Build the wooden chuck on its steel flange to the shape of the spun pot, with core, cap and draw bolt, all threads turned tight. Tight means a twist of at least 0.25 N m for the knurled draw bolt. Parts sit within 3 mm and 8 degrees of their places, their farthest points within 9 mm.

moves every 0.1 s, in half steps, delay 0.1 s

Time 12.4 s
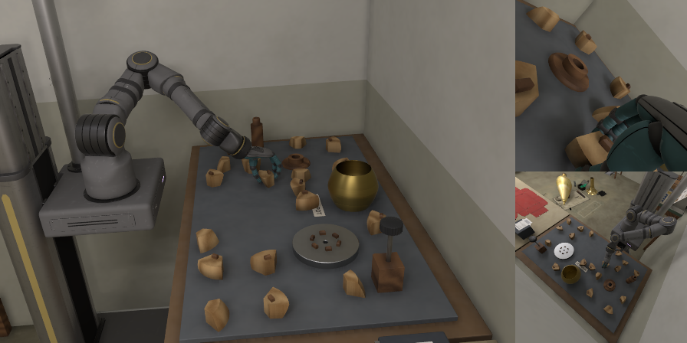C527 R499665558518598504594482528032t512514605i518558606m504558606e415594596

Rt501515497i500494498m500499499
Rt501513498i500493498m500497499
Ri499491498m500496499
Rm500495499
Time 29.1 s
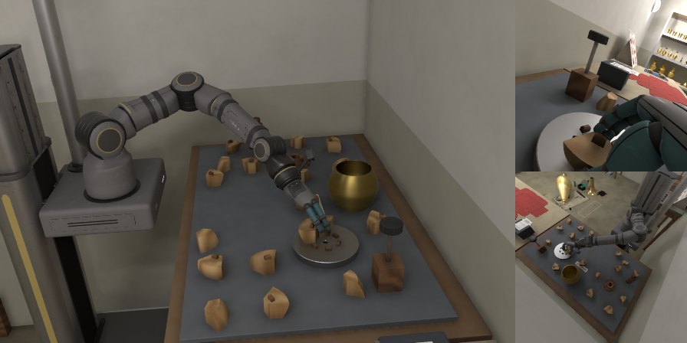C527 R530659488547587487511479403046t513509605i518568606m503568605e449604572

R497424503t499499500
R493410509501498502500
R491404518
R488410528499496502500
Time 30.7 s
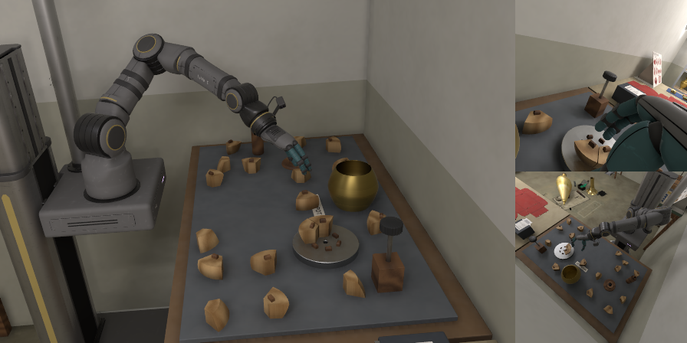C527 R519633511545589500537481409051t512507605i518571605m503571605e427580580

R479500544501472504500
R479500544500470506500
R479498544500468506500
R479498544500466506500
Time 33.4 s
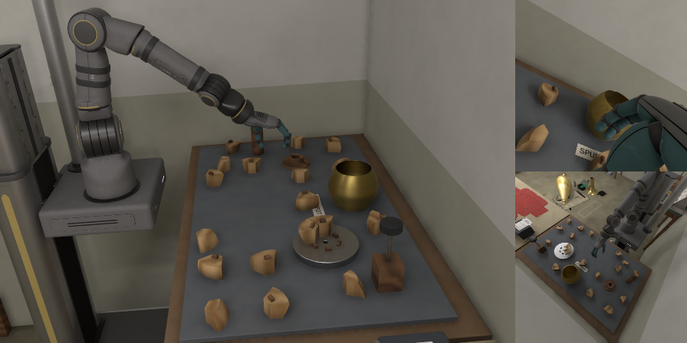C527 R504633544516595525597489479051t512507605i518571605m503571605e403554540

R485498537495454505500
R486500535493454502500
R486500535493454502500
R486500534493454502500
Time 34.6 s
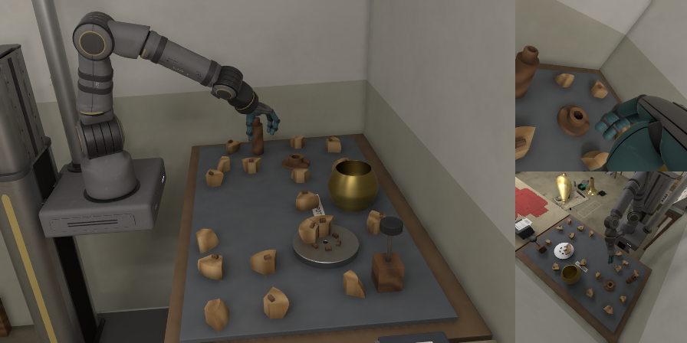C527 R496633562495599515580496559051t512507605i518571605m503571605e409556528

R489502530494454498500
R487506530493454496500
R487510530493454496500
R487516530493454496500
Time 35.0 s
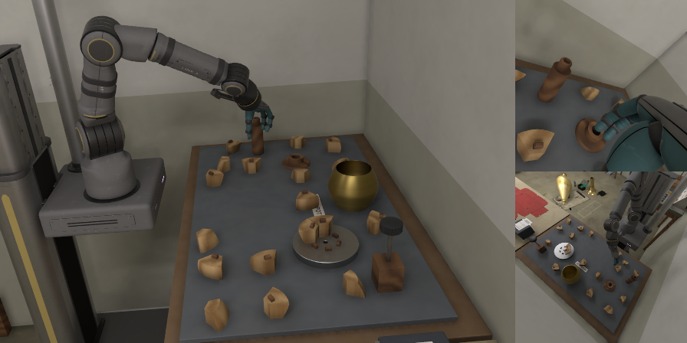C527 R493634567492599509561498579051t512507605i518571605m503571605e413558524

R487522530495454496500
R488530528495454496500
R488536528495454496500
R488544528493454494500
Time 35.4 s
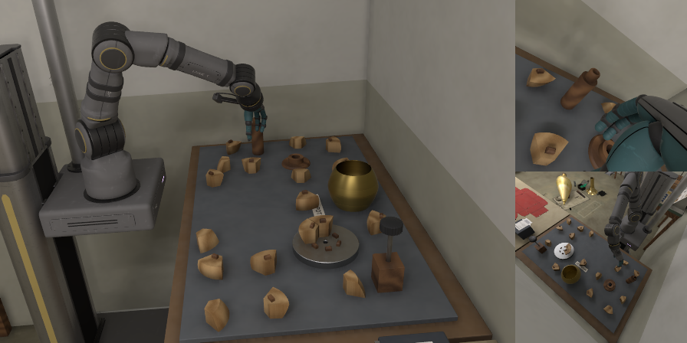C527 R491637572493600503538500593051t512507605i518571605m503571605e420561520

R486550527495454495500
R486558527496454493500
R487564525495456495500
R490566522495460495500
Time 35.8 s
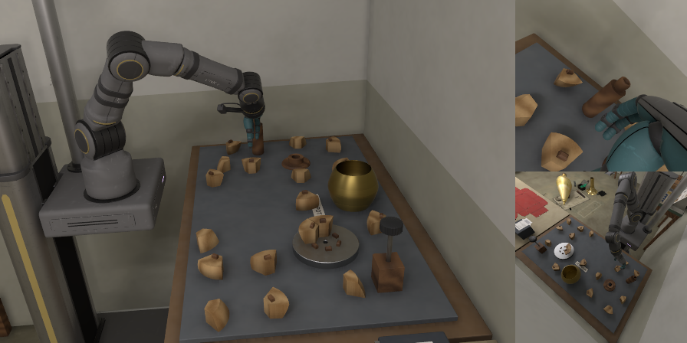C527 R489645577496600498511502599051t512507605i518571605m503571605e428566518

R491560516497468495500
R495544511499480496500
R496530505
R499514502
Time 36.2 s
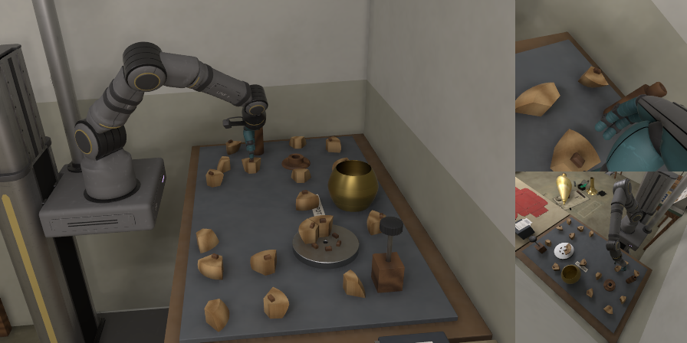C527 R488656580500600496491504599051t512507605i518571605m503571605e435572517

R500506500500500500500
hold
R501500498
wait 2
R500508500
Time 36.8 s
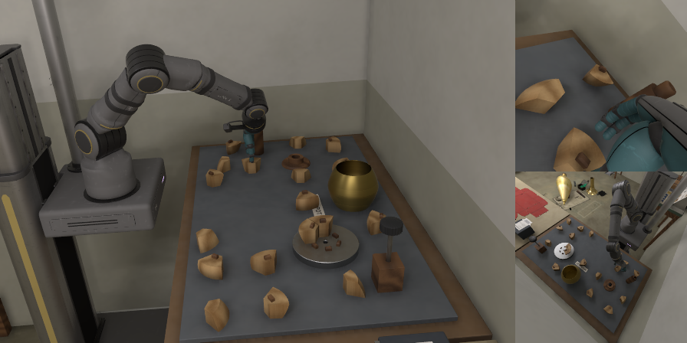C527 R487658580500600496490504599051t512507605i518571605m503571605e436573517

R500516500500498500500
R500524500
R500524500
R500522500
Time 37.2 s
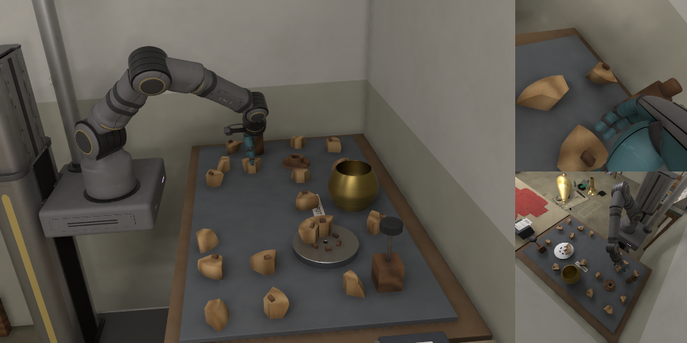C527 R487661580500600496489504599051t512507605i518571605m503571605e437574517

R500518500t500502500i500497500m500497500
R501514498t500504500i500495500m500495500
Rt500504500
R500504500t500504500i500495500m500495500
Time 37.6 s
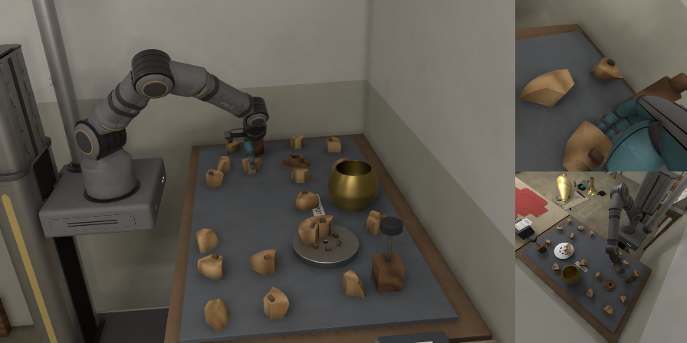C527 R487664580500600496489504599047t513509605i518569605m503569605e439576517

Rt500504500i500495500m500495500
R500500500t500504500i500495500m500495500
Rt500504500i500495500m500495500
Rt500504500i500494500m500495500
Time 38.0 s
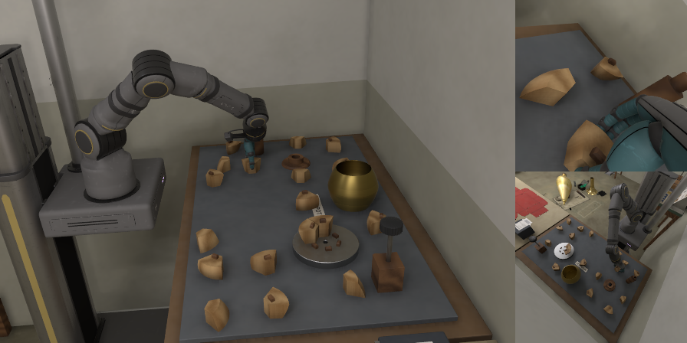C527 R487664581500600496489504599036t513514605i518562605m503562605e439576517

Rt500500499i500499500m500495500
Rt500503499i500498499m500499499
Rt501509499i500496499
Rt501513498i499494498m500499499
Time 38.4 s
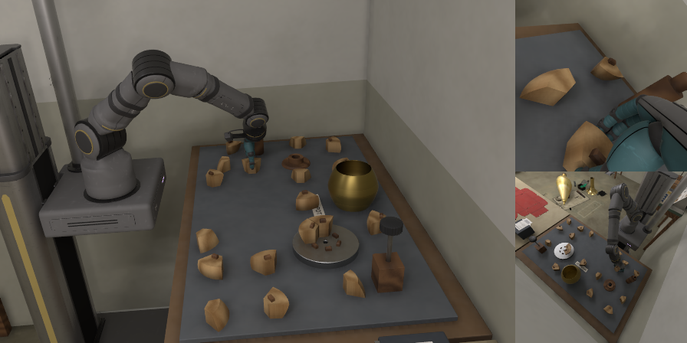C527 R487664580500600496489504599034t513513604i518560605m503559605e439576517

Ri499494499m500497499
Ri499492498m500496499
hold
hold
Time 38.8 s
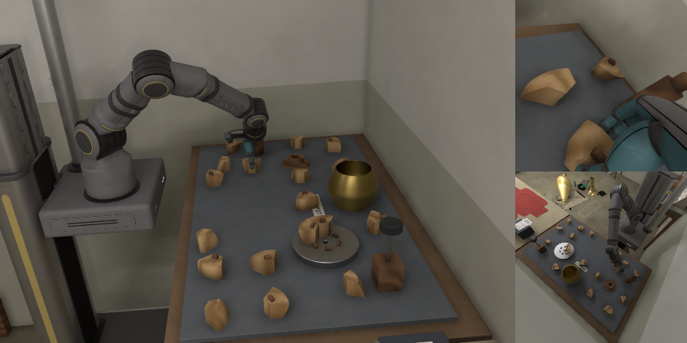C527 R487664580500600496489504599032t513516604i517560605m503560605e439576517

R501492498
R501480498
R504460493500504500500
R506440487500508500500
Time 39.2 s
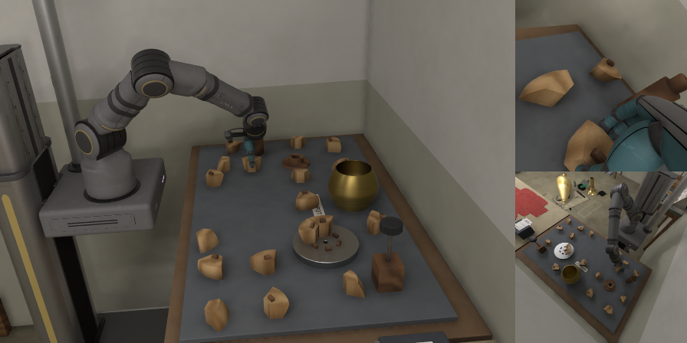C527 R487663580500600496489504599032t513515604i517560605m503560605e439575517

R515424471500516500500
R523418457500524500500
R532428438500534500500
R538444426500542500500t499511498i500493499
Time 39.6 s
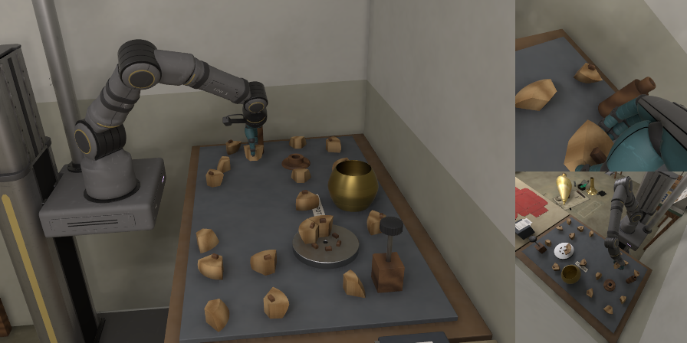C527 R489652577500600496497504600032t513515604i517560605m503560605e432570517

R543466415500546500500
R544482411500548500500
R544494411500548500500
R544498411500550500500
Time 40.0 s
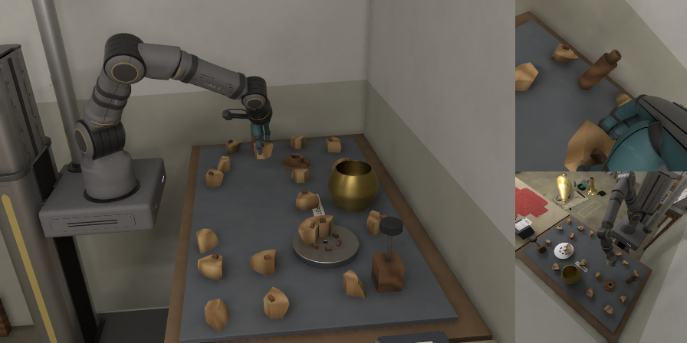C527 R497644561499600496526504597032t512516604i517560605m503560605e426566515

R546500411500550500500
R546498411500550500500
R546500411498548499500
R544500411498548499500
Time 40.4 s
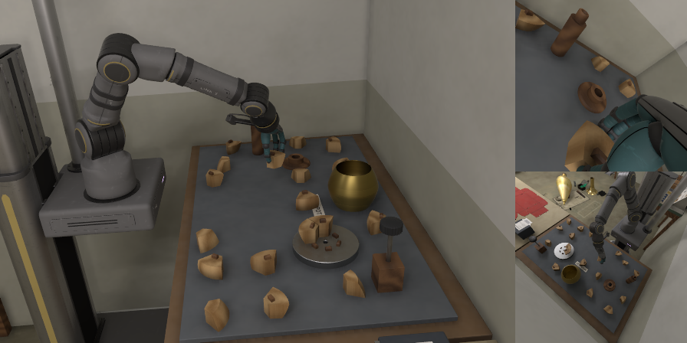C527 R505644546497600497553504585032t512516604i517560605m503560605e423566514

R546500411498550499500
R544500411500550500500
R546498413500550500500
R544500413500548500500t502511498
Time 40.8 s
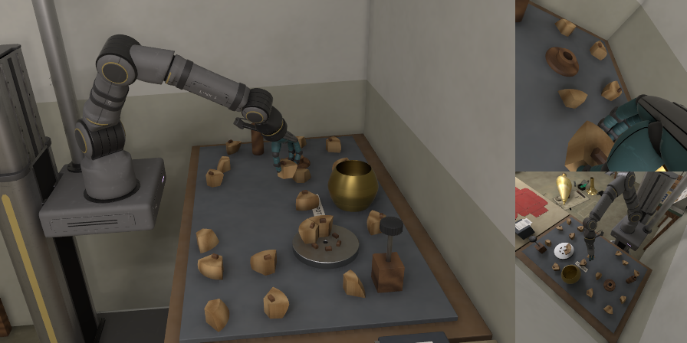C527 R511644533497600497572505569032t512516604i517560605m503560605e424566513

R546500413498548499500
R544500411498548499500
R546498411498550499500
R544498411498550499500
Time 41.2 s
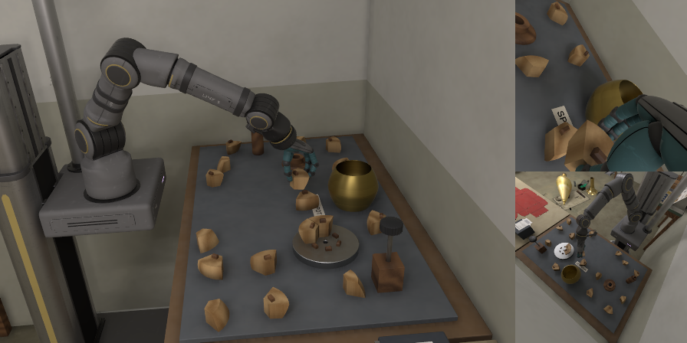C527 R520644516495600498590505542032t513516604i517560605m503560605e426568512

R546500413498550499500
R544500413498550499500
R546500413498550499500
R544500411498548499500
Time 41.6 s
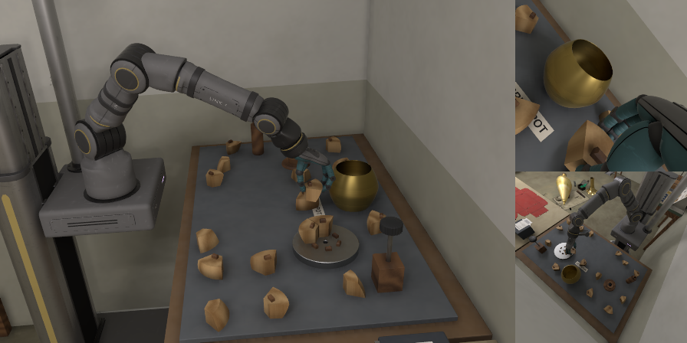C527 R527644501495600499599505514032t513516604i517560605m503560605e431571513

R546500413498548499500
R544502413498548499500
R542506418498546499500
R538514424499542498500
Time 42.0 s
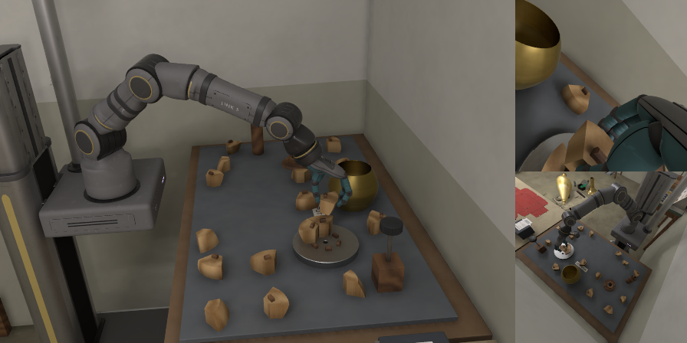C527 R534645488494600500599506489032t513516604i517560605m503560605e438577513

R532530440498534499500
R523540455498526499500
R514540473500516500500
R506530485t500511498i500492498
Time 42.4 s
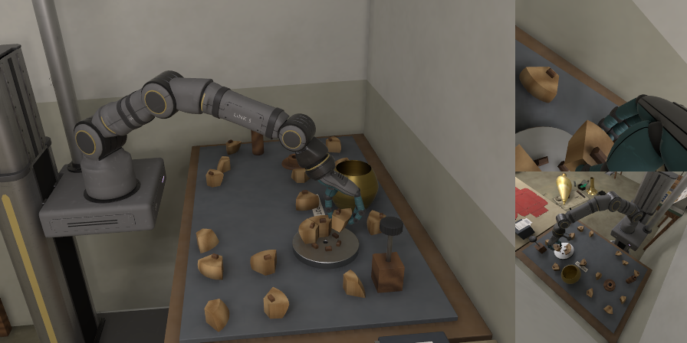C527 R540650476494600500594506466032t513516604i517560605m503560605e445586513

R502518494
hold
hold
hold
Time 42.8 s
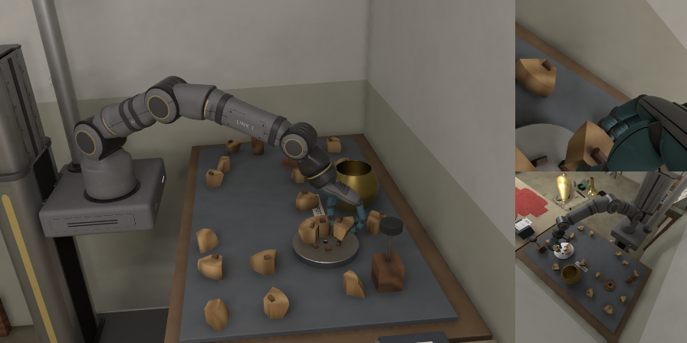C527 R540653475495600501593505464032t512515604i518560605m503560605e447589512

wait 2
R500504500500502500500
R500512500500504500500
R498518499498506501500
R498518501498506501500
R498516501
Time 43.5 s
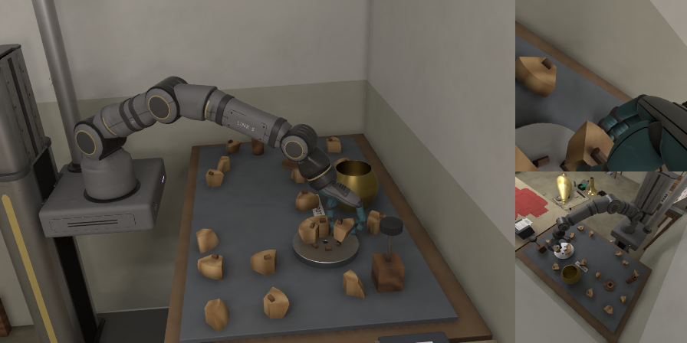C527 R540655475495600501593505463032t512515604i518559605m503560605e447590513

R500514500500502500500
R500512500
R500512500
R500512500
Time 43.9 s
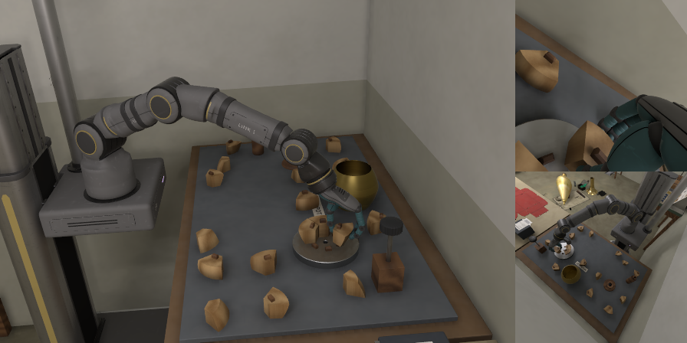C527 R540657475494600500592505461032t512515604i518559605m503560605e448590513

R500512500
R500512500
R500510500
R500508500
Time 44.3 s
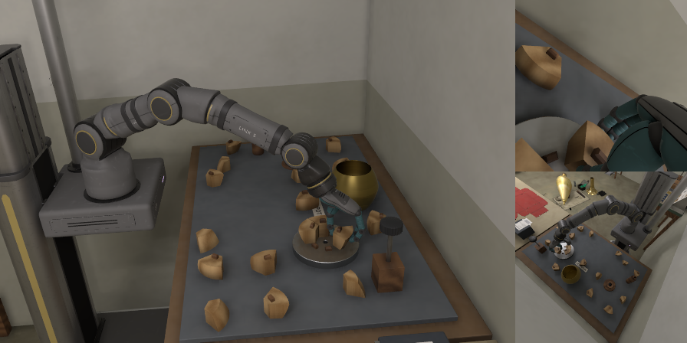C527 R540659475494600500592505461032t512515604i518559605m503560605e448591513

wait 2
R500500500t501506500i500497500m500498500
Rt500499500i500500501m500500501
Ri500501500m500501500
Rt500498500i500501500m500502500
R500498500t500498500i500502499m500503499
Rt500497500i500503500m500503500
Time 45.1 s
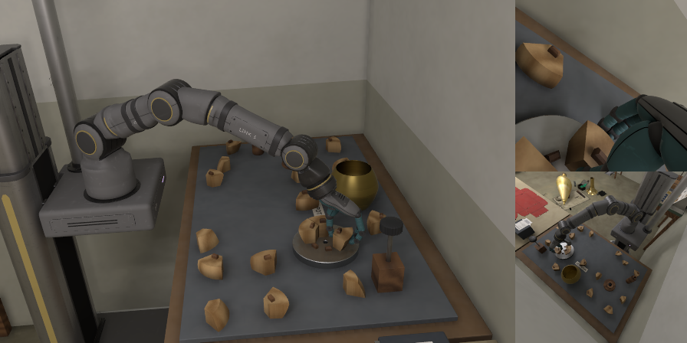C527 R540660475494600500592505461034t512514604i518561606m503561605e448591513

R500490500t500492500i500510500m500510500
R500482500t501499500i500504500m500503500
R499462502t501498500i500505500m501505500
R497442503
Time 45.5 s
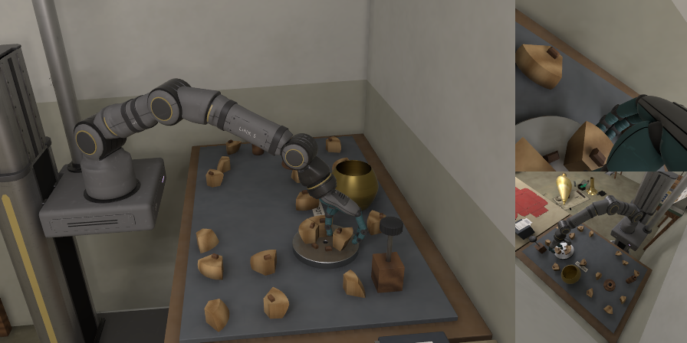C527 R540659475494600500592505461047t512508604i518568605m503568605e448591513

R492424514502502501500
R485414529502502499500m500501500
R473422552504504499500
R463434573506506500500
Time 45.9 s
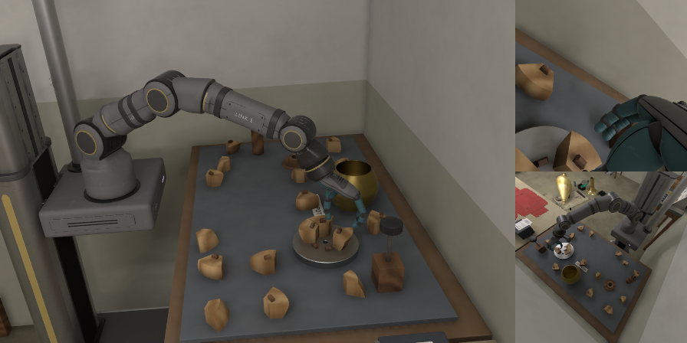C527 R539648477494600501592505460048t513509604i518569605m504570605e446585515

R450458594508508500500
R444476609509510498500
R439490618511510499500
R438496622511510497500
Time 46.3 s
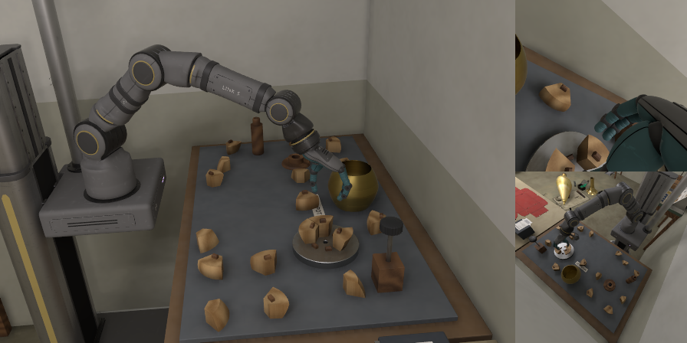C527 R532639491496600505590506457048t513509604i518569605m504570605e437572523

R436500623511510499500
R436500623511510499500
R436500623511510499500
R436500621511510499500
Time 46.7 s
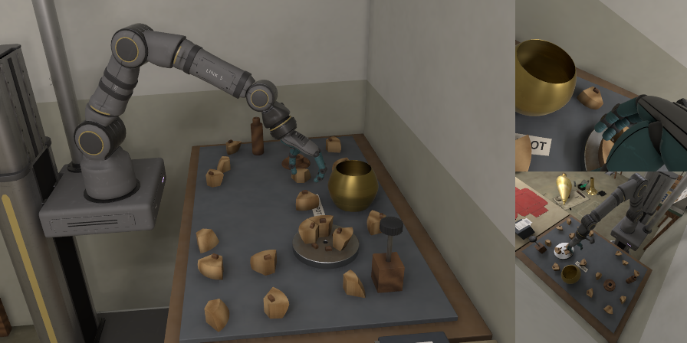C527 R523639510498599510588507453048t513509604i518569605m504570605e427562533

R436500623511510497500
R436500623511510497500
R438500624511510497500
R438500622511510499500
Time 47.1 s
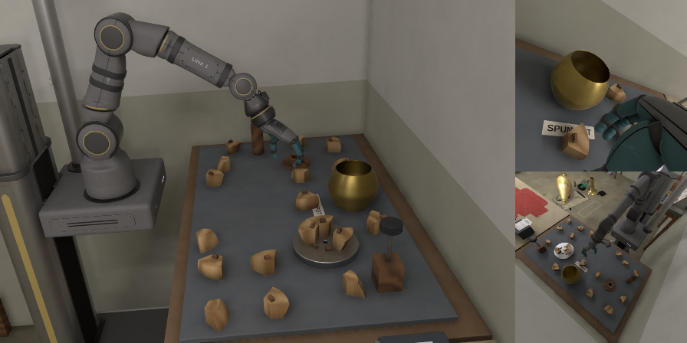C527 R510639534501599517585508447048t513509604i518569605m504570605e416557540

R438502622509510498500
R436500621509510496500
R436500623509510496500
R436500623511512497500
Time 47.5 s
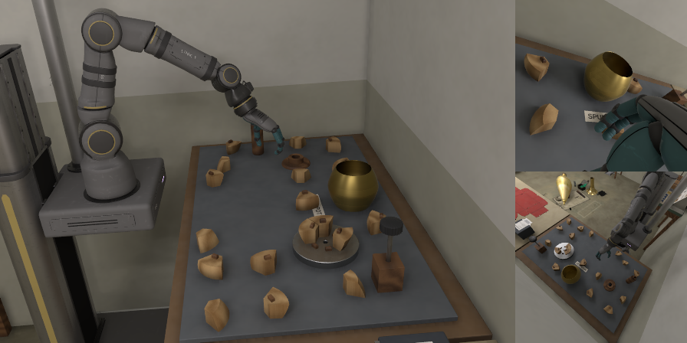C527 R500639555504597522582510443048t513509604i518569605m504570605e407555542

R438500624511512497500
R438502624511510497500
R438500622510510494500
R436500621510510494500
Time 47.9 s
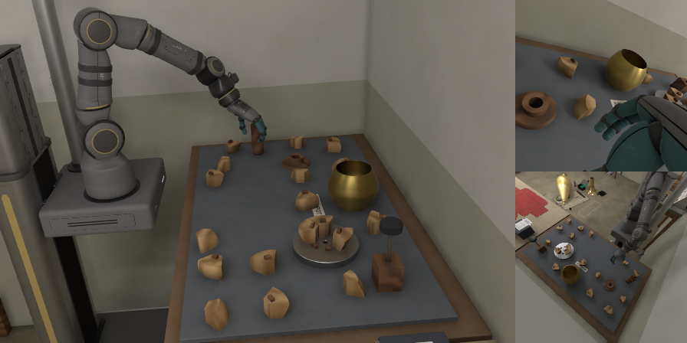C527 R489639576508596527578511438048t513509604i518569605m504570605e403554544

R436500621510510494500
R439504618509510496500
R445516605509510496500
R453528591509508498500
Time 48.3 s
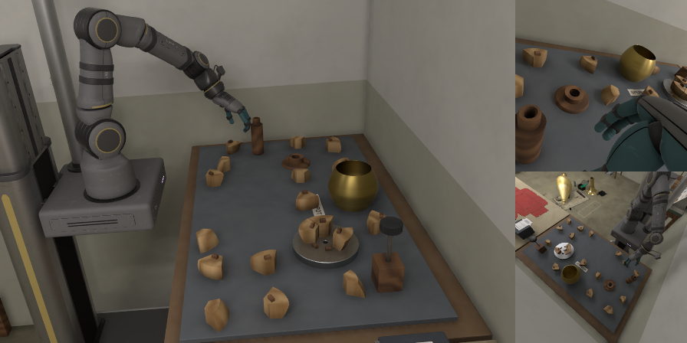C527 R478639597513594531575512435048t513509604i518569605m504570605e404555548

R466546569507506498500
R476562547
R487570525
R495566511
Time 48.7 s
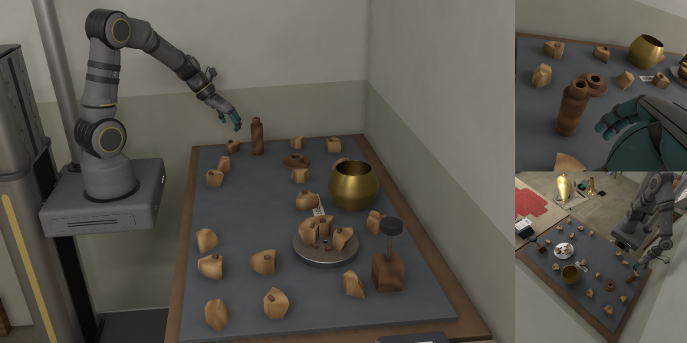C527 R472644610516593534572513432048t513509604i518569605m504570605e409557555

R499552502
R501534498e520510512
R501518496
hold
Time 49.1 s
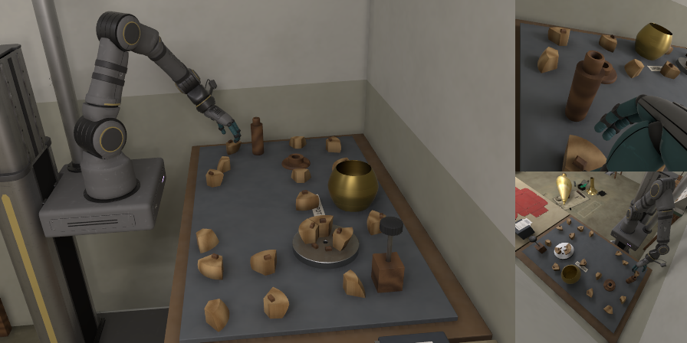C527 R471656613516593534572513432048t513509604i518569605m504570605e413560560

hold
hold
R499510496502502501500
R500520494
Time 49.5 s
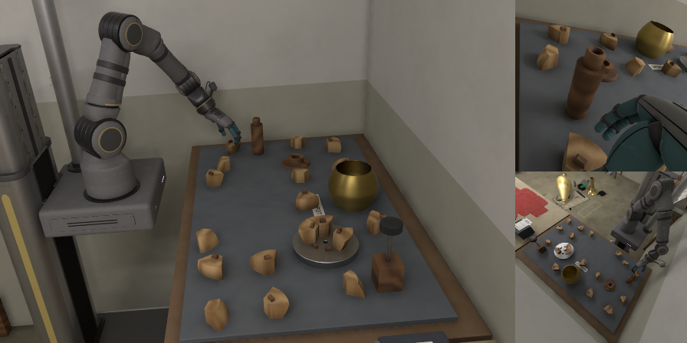C527 R471657612516592535572513432048t513509604i518569605m504570605e414560560

R500528494
R501528496
R501524498
R501520498t500503500i500497500m500497500
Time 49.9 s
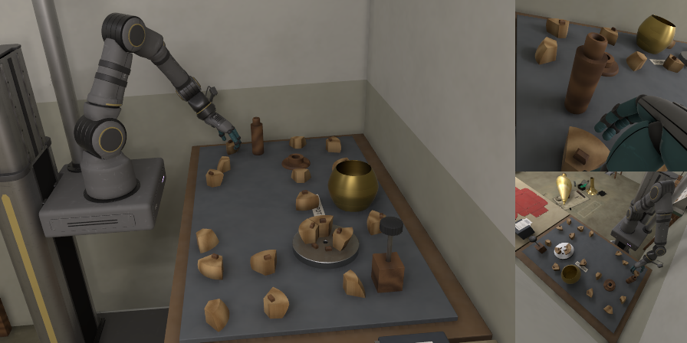C527 R471661612516592535571514431048t513509604i518569605m504570605e415561562

R501514498t500506500i500495500m500495500
R501510498i500495500m500495500
Rt500505500i500495500m500495500
Rt500504500i500495500m500495500
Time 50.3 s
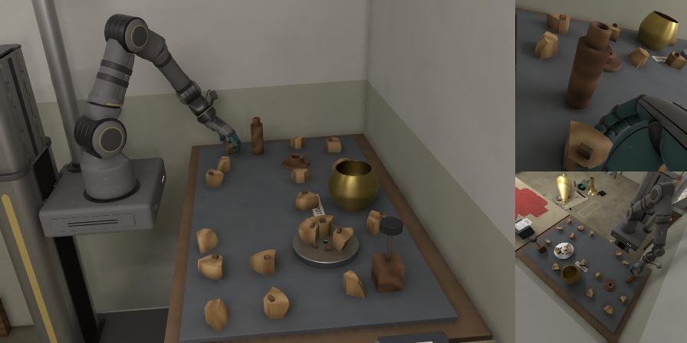C527 R471664612516592535571514431040t513513604i518565605m504566605e416562563

Rt500504500i500495500m500495500
Rt500499500i500499500m500495500
Rm500495500
Rm500497500
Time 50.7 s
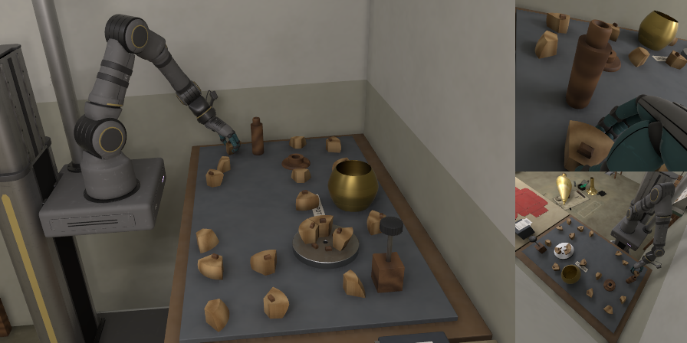C527 R471664612516592535571514431034t513514605i518562606m504560605e416562563

Rt500506499i500496499m500500499
Rt500511499i500493499m500500499
Rt501514498i500492499m500498499
Rt501512498
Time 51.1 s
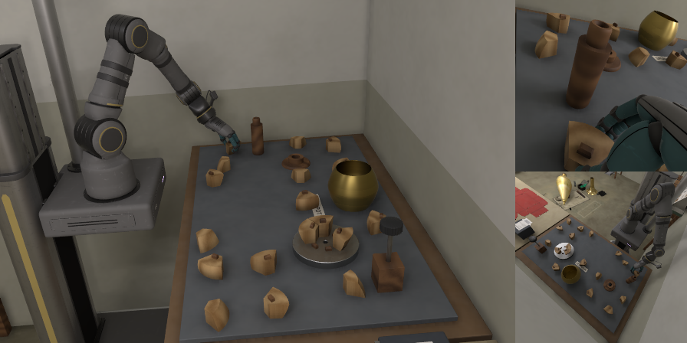C527 R471664612516592535571514431032t512515604i518561605m504560605e416562563

Ri499491498m500496499
R502498499
R502492499
R501480498
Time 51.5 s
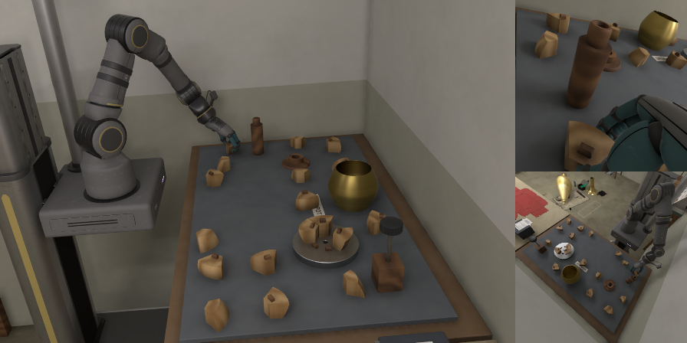C527 R471664612516592535571514431031t512516604i518561605m503559605e416562563

R501460498
R501440498
R503416497
R502400492
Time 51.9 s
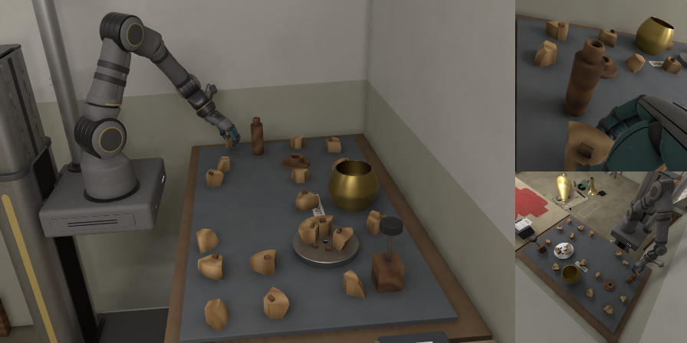C527 R471659612516592535571514431031t512516604i518560605m503559605e414560561

R508394479501502498500
R512400464500506500500
R523416440500510500500
R533436420500512500500
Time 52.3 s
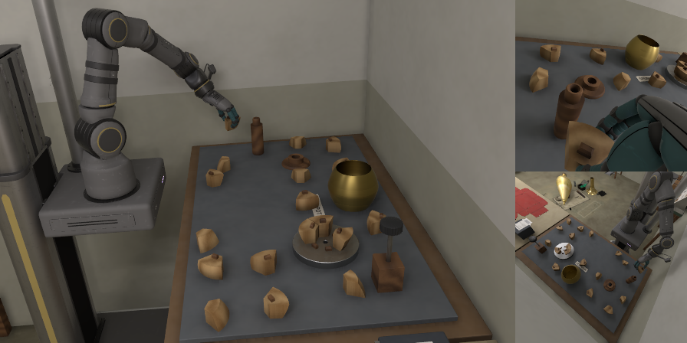C527 R472640608517592535570514430031t512516604i518560605m503559605e407556552

R544460398500516500500
R548478383500518500500
R551490373500520500500
R552498369500520500500
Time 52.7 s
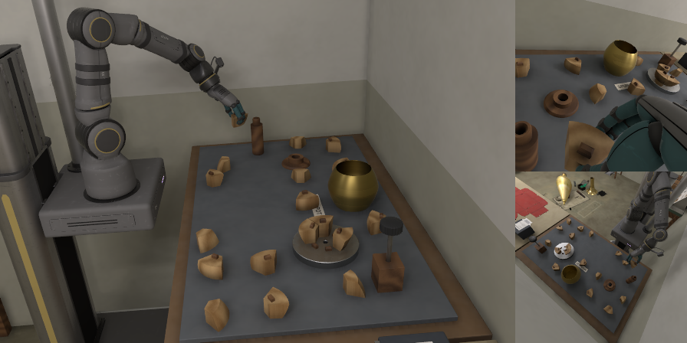C527 R479633591520592534564514424031t512516604i518560605m503559605e401554545

R554500370500520500500
R554500370500522500500
R554500370500522500500
R553500372500522500500
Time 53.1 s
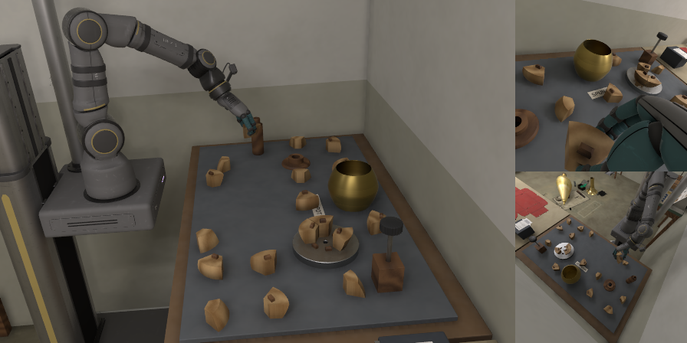C527 R488633569524592531554514417031t512516604i518560605m503559605e398553541

R553500372500520500500
R553500372498520499500
R552500369498520499500
R552500369498520499500
